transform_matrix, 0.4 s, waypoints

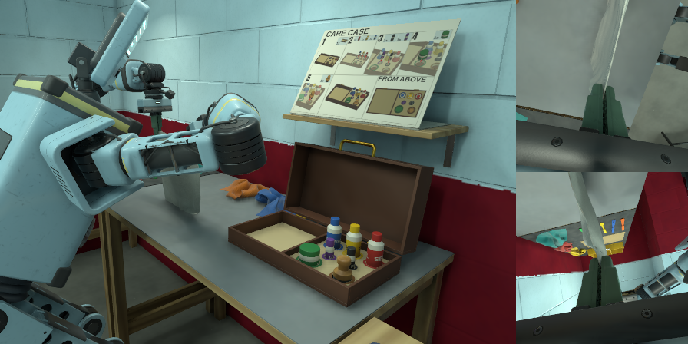R 409 -103 265, 1 85 -53, -100 1 0, 2. L 415 136 268, 1 -9 -100, -100 0 -1, 2. Base. Camera -225 -1090 477, 66 71 -25, 74 -68 3
right matrix: -0.007 -1.000 0.006 0.409 -0.532 0.009 0.847 -0.103 -0.847 0.003 -0.532 0.265; gripper: 0.002
left matrix: -0.003 -1.000 0.009 0.415 -0.996 0.002 -0.094 0.136 0.093 -0.010 -0.996 0.268; gripper: 0.002
base: 0.000 0.000 0.000

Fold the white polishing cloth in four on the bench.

right matrix: -0.006 -1.000 0.005 0.414 -0.391 0.007 0.920 -0.106 -0.920 0.003 -0.391 0.300; gripper: 0.000
left matrix: -0.005 -1.000 0.012 0.419 -0.996 0.003 -0.092 0.137 0.092 -0.012 -0.996 0.301; gripper: 0.000
